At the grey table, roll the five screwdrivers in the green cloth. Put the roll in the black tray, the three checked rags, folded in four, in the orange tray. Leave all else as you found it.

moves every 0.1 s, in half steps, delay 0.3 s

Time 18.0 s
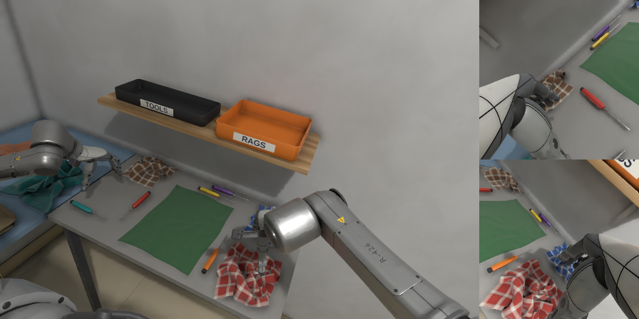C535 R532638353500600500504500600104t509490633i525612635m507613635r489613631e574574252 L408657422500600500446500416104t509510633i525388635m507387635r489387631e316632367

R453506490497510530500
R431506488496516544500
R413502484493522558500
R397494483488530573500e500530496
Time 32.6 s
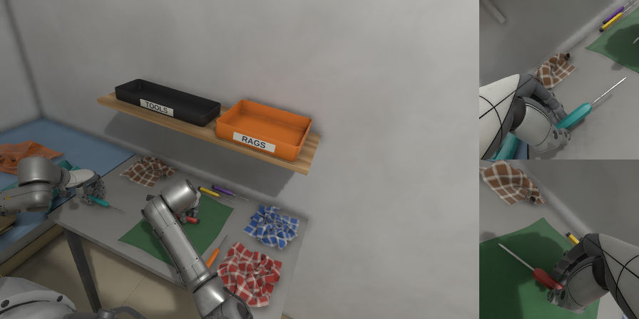C535 R481677407500600500522500598013t516536634i525565635m506564635r488562631e516653307 L400677419505599511456512411013t516463634i524434635m506435635r488437631e312646345

R515520491t499521493 L528496498506502497500t499479492
R511520493t499521493 L528494498t499479492
R508516495t499521492 L526494498504500498500t499479492
R508512495t499521492e506496497 L520494500504502498500t499479493
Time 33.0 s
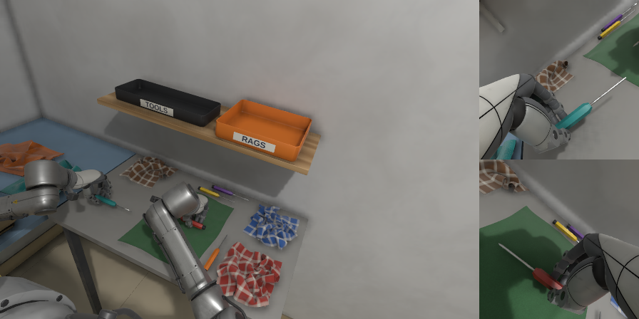C535 R486680404500600500531500595013t516535634i525565635m506564635r488562631e516654303 L406676419508599515456517412013t516463634i524434635m506435635r488437631e316648346

R506508495t499521492e506496499 L514498499504502498500t499479493
Rt499521493 Lt499479493
Rt499521493 Lt499479492
Rt499521493 Lt498479492
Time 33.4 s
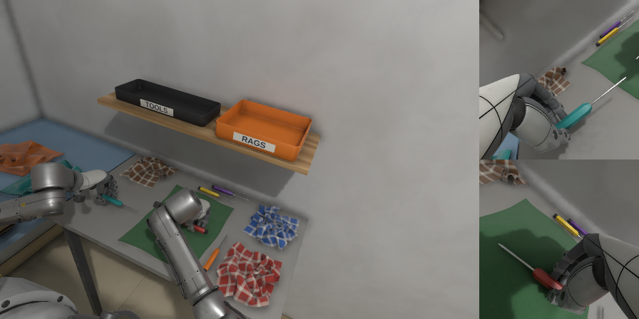C535 R488683404500600500531500595013t516535634i525565635m506564635r488562631e517654302 L411675420509598518456520413013t516463634i524434635m506435635r488437631e320650346

Rt499521493 Lt498479492
Rt499511497i499494498m500498499r500498499 Lt498479492
R500500498t500500499i500500501m500499500r500499500 Lt498479492
Rt500499500i500501500m500501500r500501500 Lt498479492
Rm500501500 Lt498479493
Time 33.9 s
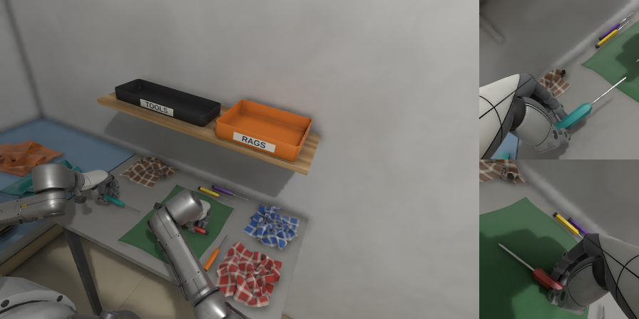C535 R488684404500600500531500595013t516535634i525564635m506564635r488562631e517654302 L411675420509598519456521413013t516463634i524434635m506435635r488437631e320650346

Ri500501499m500502500r500502500 Lt498479493
Rt500500499i500502500r500502500 Lt498479492
Rt499496500i500506500m500505500r500505500 Lt498479492
Rt499492500i500508500m500508500r500511500 Lt498479492
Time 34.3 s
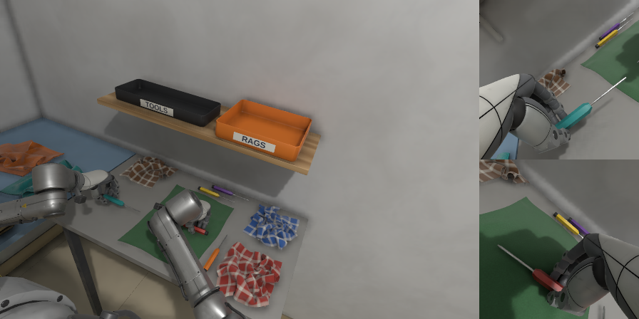C535 R488684404500600500531500595017t516533634i525566636m506565635r488563631e517654301 L411675420509598519456521413013t516463634i524434635m506435635r488437631e320650346

Ri500507500m500508500r500511500 Lt498479492
Lt497479493
Rt500499500 Lt497480493
R502494498 Lt497480492
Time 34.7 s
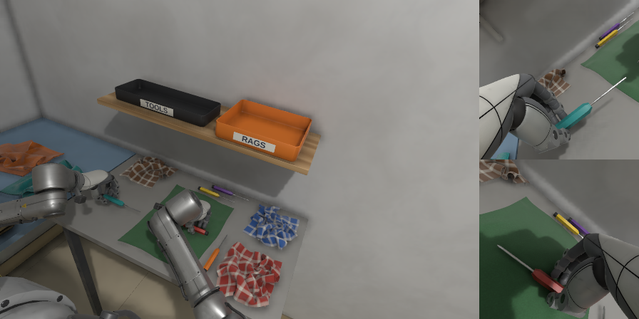C535 R488684404500600500531500595031t515527634i525574636m506573635r488574631e517654301 L411675420509598519456521413013t516463634i524434635m506435635r488437631e320650346

R502488498 Lt497479492
R500480498 Lt497479493
R500474498 Lt497479493
R500472504500502500500 Lt497479493
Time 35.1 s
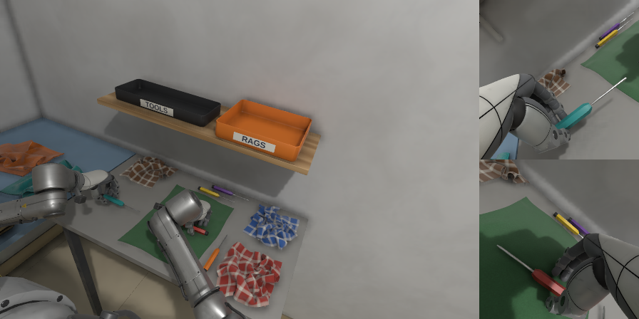C535 R488684404500600500531500595034t514525634i525575636m506575635r488576631e517654302 L411675420509598519456521413013t516463634i524434635m506435635r488437631e320650346

R503476516 Lt497479493
R505482535500502500500 Lt497479492
R508490551 Lt497479492
R507494561502504500500 L508498497t497479492
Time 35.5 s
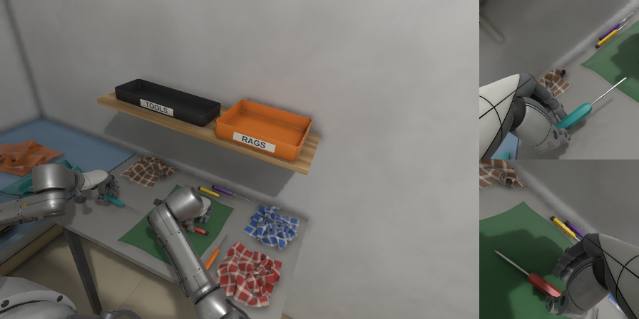C535 R488679404500600500532500595034t514525634i525575636m506575635r488576631e517653304 L411675420509598519456521413013t516463634i524434635m506435635r488437631e320650346

R507498563 L519498494t496480493
R509498563504504498500e488472549 L535498491502500500500t496480493
R509496563 L551496488504500500500t496480493
R509496563504504500500 L564496485506500501500t496480493
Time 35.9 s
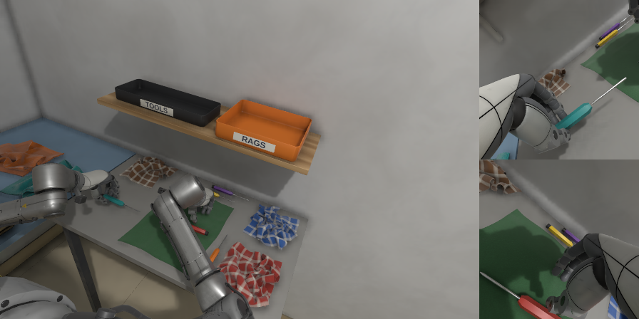C535 R490677415500600500534500594034t514525634i525575636m506575635r488576631e515649314 L412675420509598519456521413013t516463634i524434635m506435635r488437631e321651347

R509496563 L566498484506498499500t496480493
R509496563502504500500 L565498486t496480493
R509496561504504498500 L564498485504500498500t496480493e557516513
R507496563504504498500 L564498485506502501500t496480493
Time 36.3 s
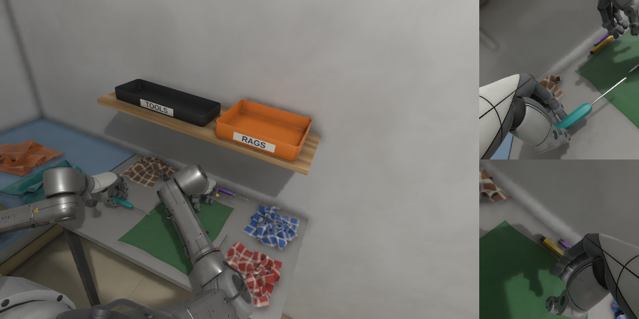C535 R491677429501600501536499593034t514525634i525575636m506575635r488576631e511642324 L423675418509597521456523413013t516463634i524434635m506435635r488437631e332656348

R507496563 L564498485506500501500t496480493
R507496557502504500500 L564498485504500500500t496480493
R506500545 L565498486504500498500t496480493
R505504531 L564498485504500498500t496480493
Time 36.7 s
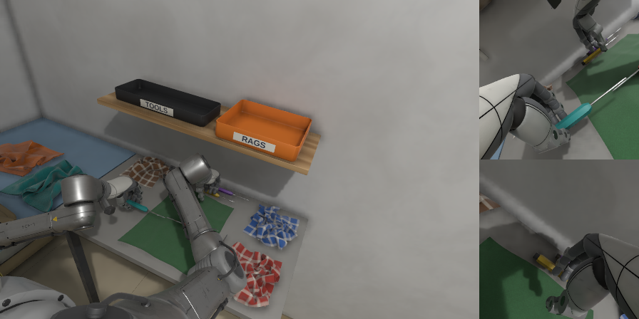C535 R493677443501600502538498592034t514525634i525575636m506575635r488576631e506635334 L436675415509596525456526414013t516463634i524434635m506435635r488437631e343660349

R503506516500500500500 L564498485506500499500t495480493e555506509
R501508506498500502500 L555498487t495480492m500506497
R500506502498500502500 L545498490t495480492
R500504500 L529498492502500500500t495480493i499512496
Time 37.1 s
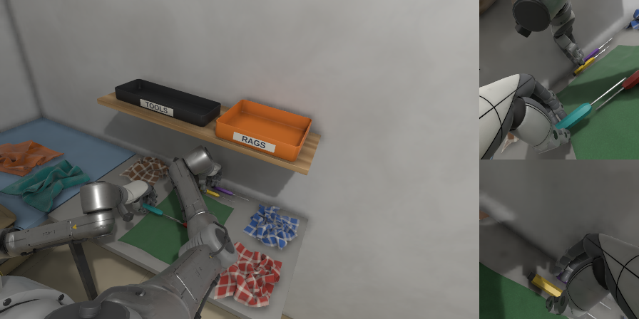C535 R494678451501600502539498592034t514526634i525575636m506575635r488576631e501629340 L449675413510596527457529415013t516463634i524434635m506435635r488437631e355662350

Lt495479493
R500498498500500500500 L502498496t495479493
Lt495479493
Lt495479492
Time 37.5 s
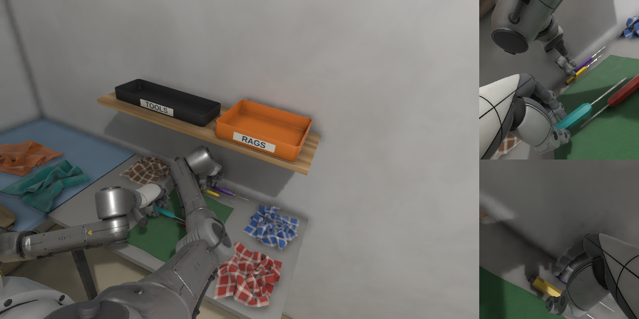C535 R494679452500600500539500592034t514525634i525575636m506575635r488576631e500628341 L457676411510595529457530415013t516464634i525434635m506435635r488438631e361663350

R498498498t500501500i500499500r500497500 L502500498t495479492
R494500499t501507499i500496499m500499500 L502504496t495479492
R486502501t500502500i500498500r500499500 L507508493500498500500t495479493
R482502502t500503500i500498500r500499500 L509514491500496500500t495479493
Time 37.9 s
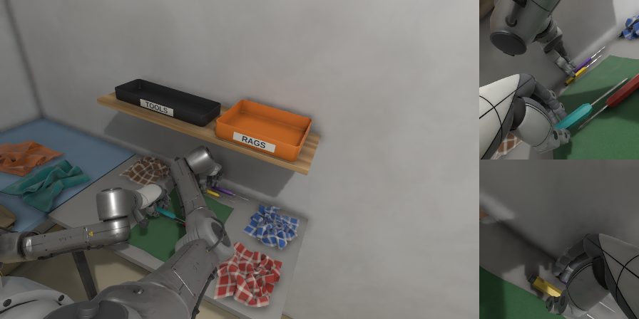C535 R494679453500600500539500592033t515526634i525575636m506575635r488575631e500628341 L457676411510595529457531415013t516464634i525434635m506435635r488438631e361663350

R482504504t501509498i499494499m500497499 L509516489500496500500t495479493
R486508503t500501500i500499500m501500500 L505516492500496500500t495479492
R488512501t500497500i500502500m500499500 L505516494t495479492
R496514498 L502516496t495479492
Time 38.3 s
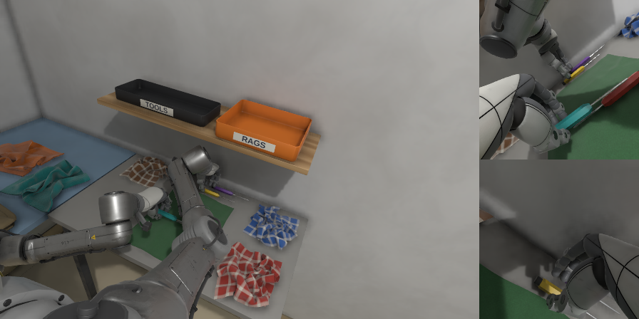C535 R491680454500600500539500592025t515531634i525571635m506574635r488574631e497628342 L459678410509595530458531414013t516464634i525435635m506435635r488438631e363664348

R498514498 L500514498t494479493
R500512496 L500510498t494479493
R500506498 L500506498t494479493
Lt494479492
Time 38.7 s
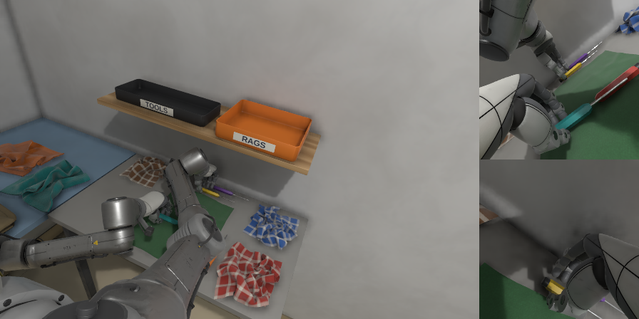C535 R489684454500600500539500592028t515529634i525573635m506573635r488573631e494628343 L459682409509595529459530414013t516464634i525434635m506435635r488438631e363664346

Lt494479492m500505498
Lt494479492
Lt494479493
Rt500502500i500497500m500497500r500497500 Lt497489497i499506498m500503499r500502499
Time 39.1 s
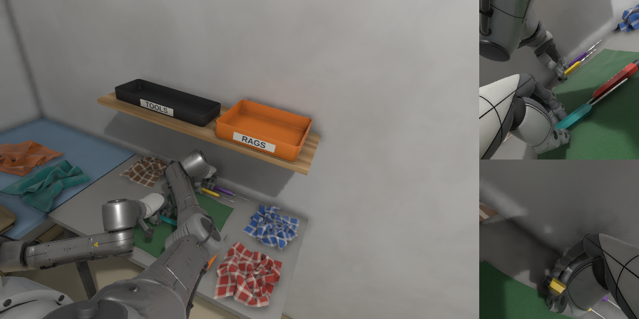C535 R489685454500600500539500592028t515528634i525573635m506573635r488573631e494628343 L459683409509595529459530414013t516464634i525434635m506435635r488438631e363665346

Rt501503500i500496500m500496500r500495500 Lt500501500i500501500m500501500r500501500
Ri500496500m500496500r500495500 Li500499500m500499500r500499500
Rt500503500i500496500m500496500r500495500
R500498496t500503500i500496500m500496500r500495500 Lt500499500i500498500m500498500r500498500
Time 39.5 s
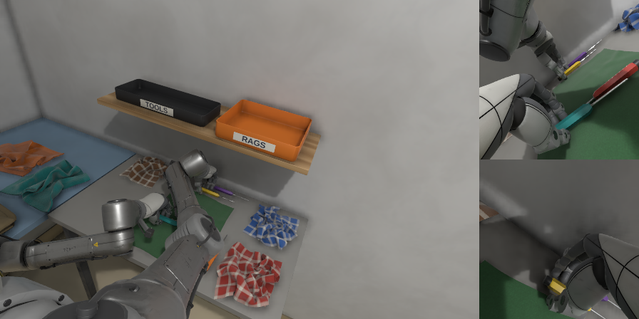C535 R489685454500600500539500592025t515529634i525571635m506570635r488571631e494628343 L459683409509595529459530414014t516465635i525434635m506435635r488438631e363665346

Ri500496500m500496500r500495500 Lt500500499r500498500
Rt501503500i500496500m500496500r500495500 Lt499504500i500495500m500495500r500495500
Rt501504500i500495500m500496500r500495500 Lt499506500m500495500r500492500
Rt500499500i500497500m500495500r500495500
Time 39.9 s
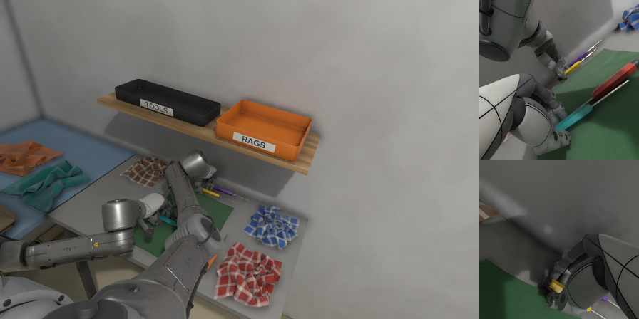C535 R489685454500600500539500592017t516532634i525566635m506565635r488564631e494628343 L459683409509595529459530414017t516466635i525432636m506433635r488435631e363665346

Rt500505499m500499499r500499499 Lt500502500
Rt501514496i499493497m500497498r500497499
Rt502522494i498489496m500495498r500497499
Rt502523493i498488496m500494498
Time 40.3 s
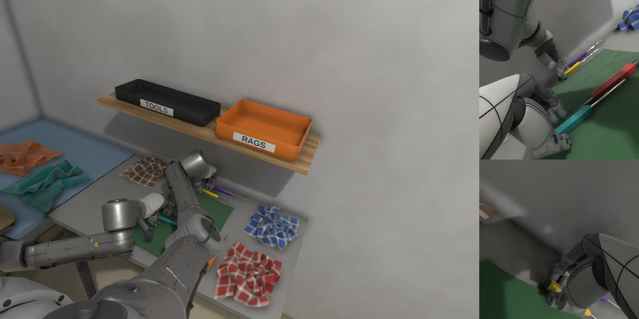C535 R490685454500600500539500592015t515532634i525563636m506562635r488561631e494628343 L459683409509595529459530414027t515471634i525428635m506428635r488428631e363665346

Rt502523493i498488496
Rt502523492m500494497r501496498
Rt502523492i498487495m500493497
Rt502523492
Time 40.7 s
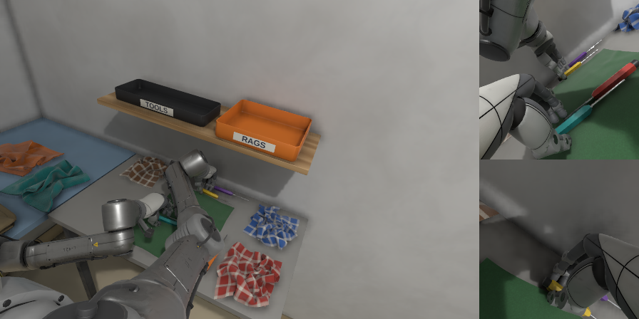C535 R489685454500600500539500592013t516534634i525563636m506562635r488560632e494628343 L459683409509595529459530414027t515471634i525428635m506428635r488427631e363665346

Rt502523492r500497499
Rt502523492
Rt502523492
Rt502523492
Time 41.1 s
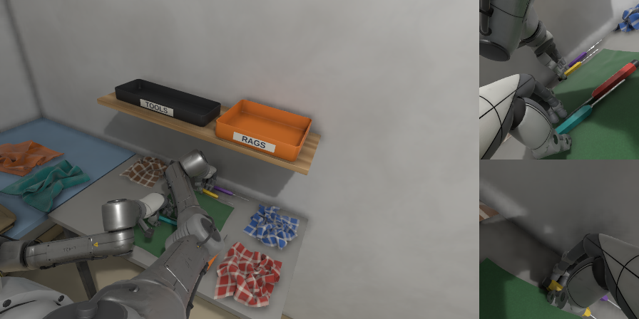C535 R489685454500600500539500592012t516534634i525563636m506562635r489560631e494628343 L459683409509595529459530414027t515471634i525428635m506428635r488427631e363665346

Rt502523492
Rt502523492
R500494496t502523492 L500494498t500502500i500497500m500497500r500497500
R500488496t502523492 L498488496
